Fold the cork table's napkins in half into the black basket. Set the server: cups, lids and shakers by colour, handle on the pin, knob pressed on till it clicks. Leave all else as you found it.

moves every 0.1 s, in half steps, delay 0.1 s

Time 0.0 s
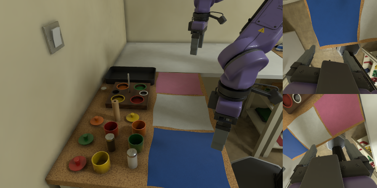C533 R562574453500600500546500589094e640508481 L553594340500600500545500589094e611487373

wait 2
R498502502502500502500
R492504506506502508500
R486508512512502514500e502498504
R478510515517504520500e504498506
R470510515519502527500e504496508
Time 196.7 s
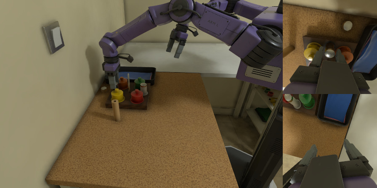C533 R541595497470595490468500595092e628537547 L464616448500600500516500599043e537526428

L502490500
L500484500
L500472500
L500460500
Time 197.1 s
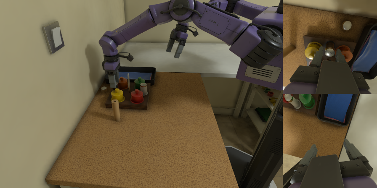C533 R541595497470595490468500595092e628537547 L464614448500600500516500599043e538525427

L502450492
L501446482
L503450464
L503456448
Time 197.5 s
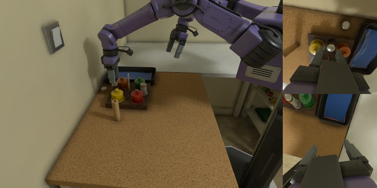C533 R541595497470595490468500595092e628537547 L464606446500600500516500599043e539519426

L504464430
L504468418500500500503
L505474412
L507480410
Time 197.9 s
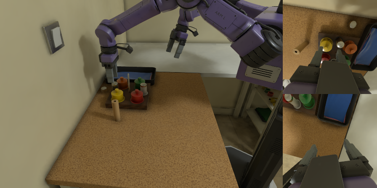C533 R541595497470595490468500595092e628537547 L464600435500600500516500599046e541514421

L511488412498498500500
L514492414498496500500e509474472
L516498418e509476474
L518502417500496500500e507480472
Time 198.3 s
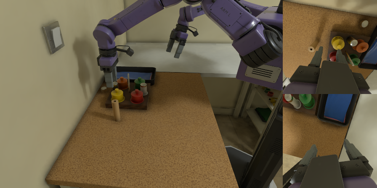C533 R541595497470595490468500595092e628537547 L466598420500600500515500599046e542508415

L518504421500496500500
L518508425500494498500
L514514440
L511522454
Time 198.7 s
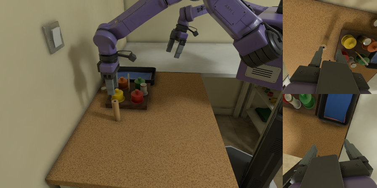C533 R541595497470595490468500595092e628537547 L470599406500600500512500599046e544505409

L507530472500498500500
L506532484
L504526492
L502520498
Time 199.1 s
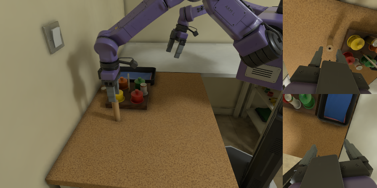C533 R541595497470595490468500595092e628537547 L471605402500600500511500599046e542506407

hold
hold
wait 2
L500504500
L500510500
